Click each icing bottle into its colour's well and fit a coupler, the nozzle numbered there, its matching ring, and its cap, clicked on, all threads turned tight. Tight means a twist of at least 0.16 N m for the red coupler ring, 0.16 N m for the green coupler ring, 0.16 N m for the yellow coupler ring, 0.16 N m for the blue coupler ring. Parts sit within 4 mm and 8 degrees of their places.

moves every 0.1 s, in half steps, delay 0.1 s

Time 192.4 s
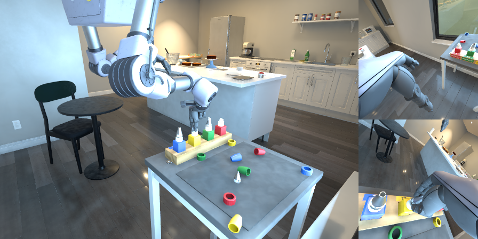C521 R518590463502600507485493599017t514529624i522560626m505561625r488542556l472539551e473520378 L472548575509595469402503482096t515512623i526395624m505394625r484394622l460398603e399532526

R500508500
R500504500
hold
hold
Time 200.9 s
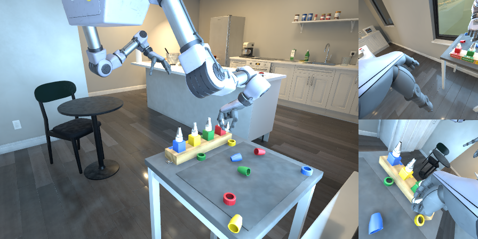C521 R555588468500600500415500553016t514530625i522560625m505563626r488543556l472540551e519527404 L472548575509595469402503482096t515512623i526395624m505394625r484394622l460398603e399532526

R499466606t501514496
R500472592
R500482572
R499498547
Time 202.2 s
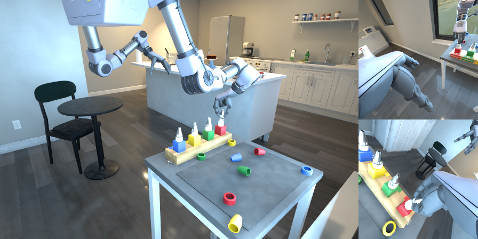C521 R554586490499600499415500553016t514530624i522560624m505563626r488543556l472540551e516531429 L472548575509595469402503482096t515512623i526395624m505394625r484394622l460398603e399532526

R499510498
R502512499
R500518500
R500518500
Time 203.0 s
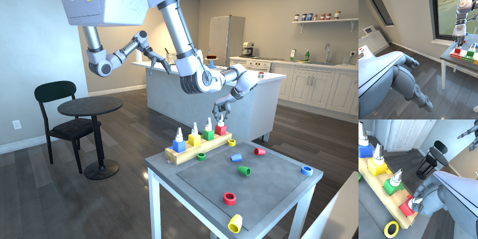C521 R554591490499600499415500553016t514530624i522560625m505562626r488543556l472540551e516531431 L472548575509595469402503482096t515512623i526395624m505394625r484394622l460398603e399532526

hold
hold
Rt501507498i500498500m500494498
Rt500501500i500500501m500499500
Rt500499500i500501500m500501500
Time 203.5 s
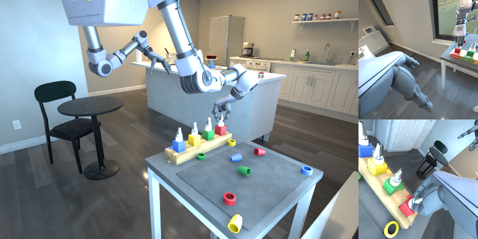C521 R554591490499600499415500553017t515529625i522560625m505562626r488543556l472540551e516531431 L472548575509595469402503482096t515512623i526395624m505394625r484394622l460398603e399532526

hold
Rt500500499i500501499m500502500
Rt500499500i500502500
Rt500496500i501505500m500507501r500500501
Rt500492500i501509501m500511501r500498505l500499504
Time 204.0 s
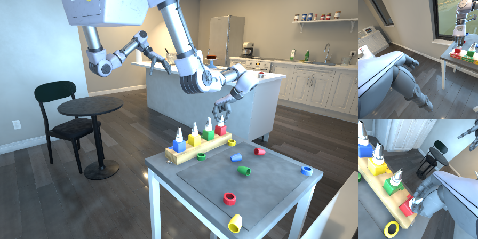C521 R554592490499600499415500553021t515527624i522562625m505564625r488543556l472540551e516531431 L472548575509595469402503482096t515512623i526395624m505394625r484394622l460398603e399532526

Rt500495500m500508500r500499505
Rm500503499r500499505l500499504
Ri500502500m500499500r500499506l500499504
Rt500501500m500499500l500499504
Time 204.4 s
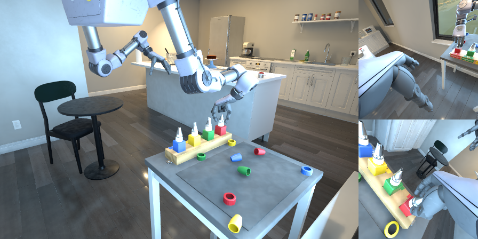C521 R553592490499600499415500553035t515521625i523570626m505573625r489541561l473539555e516531431 L472548575509595469402503482096t515512623i526395624m505394625r484394622l460398603e399532526

Rm500499500
Rl500499502
R500490500r500500501
R500474500
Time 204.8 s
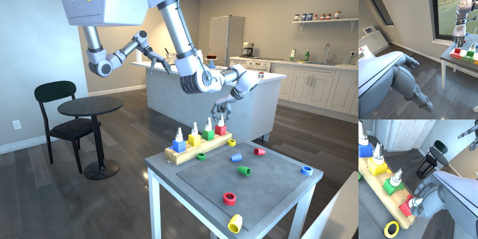C521 R553592490499600499415500553034t515522625i523571625m505572625r489540565l473538559e516531430 L472548575509595469402503482096t515512623i526395624m505394625r484394622l460398603e399532526

R501460497
R500454496
R500458491
R501470482
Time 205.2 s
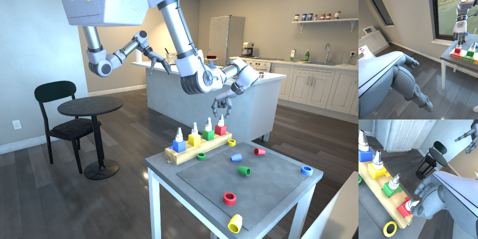C521 R554583490500600499415500553034t515522625i523571625m505572625r489540566l473537559e517531427 L472548575509595469402503482096t515512623i526395624m505394625r484394622l460398603e399532526

R503480472503500501500
R506488460
R506494454
R505498456
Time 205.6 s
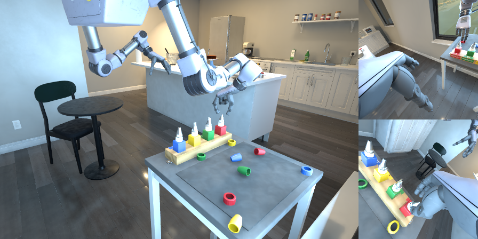C521 R554579483500600500415500553034t515522625i523571625m505572625r489540566l473537559e519529417 L472548575509595469402504482096t515512623i526395624m505394625r484394622l460398603e399532526

R503500468
R501500487
hold
hold
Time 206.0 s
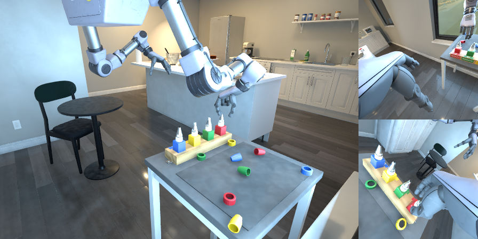C521 R555579478499600500415500553034t515522625i523571625m505572625r489540566l473537559e521528412 L472548575509595469402504482096t515512623i526395624m505394625r484394622l460398603e399532526

hold
B499500502
B495498510
B489496521
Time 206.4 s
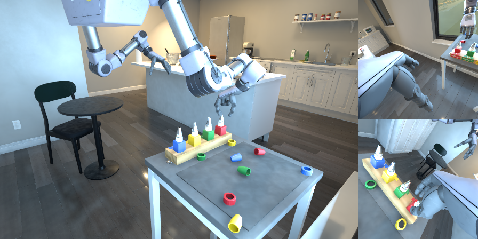C521 R554579479499600500414499552034t515522625i523571625m505572625r489540566l473537559e521528412 L471548575509595470402504481096t515512623i526395624m505394625r484394622l460398603e398532525

B482494532
B476493542
B471491552
B468489561
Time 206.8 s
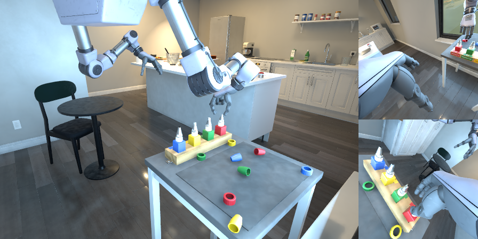C521 R547579483499600500409499542034t515522625i523571625m505572625r489540566l473537559e522528414 L453548569513595471405504469096t515512623i526395624m505394625r484394622l460398603e387532511

B464486568
R501500497502500499500 B461485573
R501500497 B458484578
B457484582
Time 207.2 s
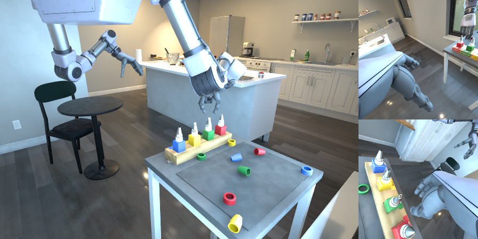C521 R534579489500600500402500521034t515522625i523571625m505572625r489540566l473537559e524528416 L424548553519595474414504450096t515512623i526395624m505394625r484394622l460398603e371532483

B457484581
B457484581
B458484579
B460485576
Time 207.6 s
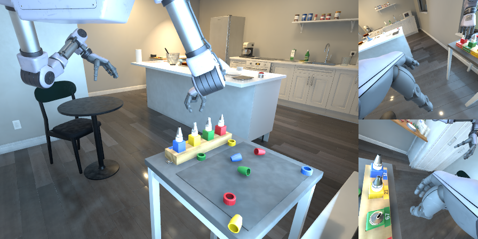C521 R518579492500600500400500498034t515522625i523571625m505572625r489540566l473537559e525528419 L395548528525595479428504431096t515512623i526395624m505394625r484394622l460398603e361532448

B462486572
B465487565
B469489557
B473491549
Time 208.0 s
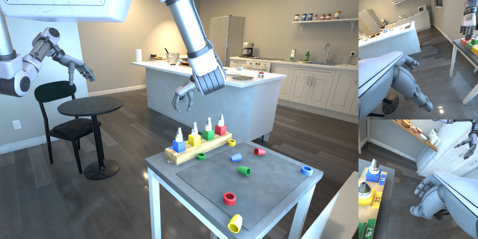C521 R504579492500600500402500478034t515522625i523571625m505572625r489540566l473537559e526528422 L377548504528595485443504418096t515512623i526395624m505394625r484394622l460398603e359532418

B479493539
B485495530
B491497517
B496499507
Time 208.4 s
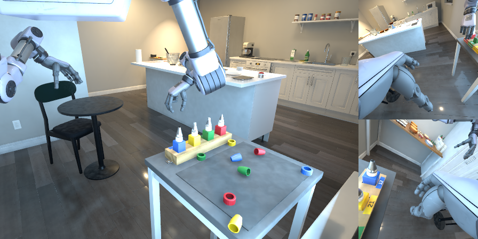C521 R498579492500600500405500469034t515522625i523571625m505572625r489540566l473537559e526528423 L370548491529595487450504413096t515512623i526395624m505394625r484394622l460398603e360532404

hold
hold
hold
hold
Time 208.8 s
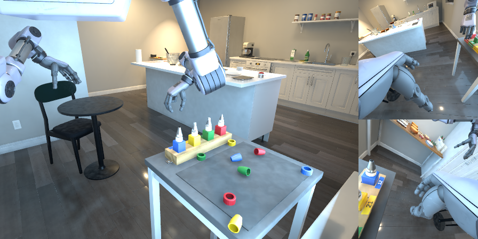C521 R498579492499600500405500469034t515522625i523571625m505572625r489540566l473537559e526528423 L370548491529595487450504413096t515512623i526395624m505394625r484394622l460398603e360532404

R501484497500502500500t500498500i500502500m500501500
R504470494500506500500t500495500i501506500m500505500
R515472480500526500500t500493500i501508500m500507500
R524482465500548500500m500506500
